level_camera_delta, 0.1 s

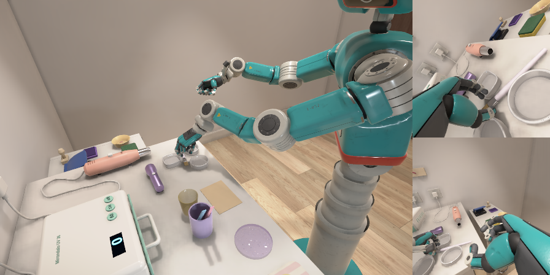R -24 301 774, -30 50 -81, -94 0 35, 13, tips 11 15 72, 11 47 73, 4 29 50, -7 26 44, -14 26 39. L -91 425 605, -10 99 7, 95 8 30, 19, tips 10 -17 82, 15 -45 83, 4 -46 83, -7 -27 44, -14 -25 39. Camera 459, -3 52 85, 100 6 0

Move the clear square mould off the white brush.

R500500500500500500499t500500500i500500499m500500500r500500500l500500500 L501512502503498498501t500500500i500500501m500500500r500500500l499500500
